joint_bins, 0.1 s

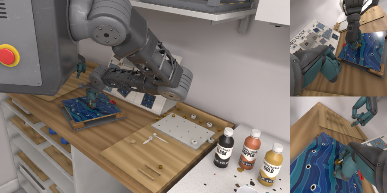R joints 31 42 -68 106 20 -52 43, 466 -98 931, 0 0 -100, 89 45 0, 9, tips 18 29 107, 18 63 108, 7 44 63, -10 42 56. L joints 72 14 -90 52 114 -58 -71, 602 0 1024, 0 0 -100, 9 100 0, 0, tips 21 -44 80, 17 -48 124, 7 -44 74, -10 -40 66. Torso joints 622. Base. Camera -573 -341 1522, 89 -1 -45, 2 -100 6

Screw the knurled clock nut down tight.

120 115 135 126 107 100 159 0 128 128 128 128 128 128 128 128 128 128 128 128 128 128 128 128 128 128 128 0 128 128 128 128 128 128 128 128 128 128 128 128 128 128 128 128
